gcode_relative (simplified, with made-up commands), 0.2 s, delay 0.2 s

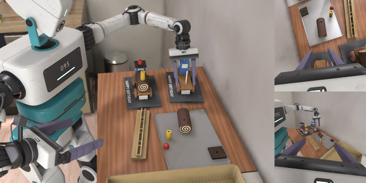R 400 -222 319, 21 91 -35, 98 -21 4, 128. L 488 405 135, 24 -23 -94, -88 -47 -11, 67. Base. Camera 846 -671 929, -40 69 -60, 87 49 -2

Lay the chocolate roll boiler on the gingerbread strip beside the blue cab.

T2 G91 G1 X16.0 Y-36.8 Z-7.2 A0.8 B-1.0 C0.0 S67.1
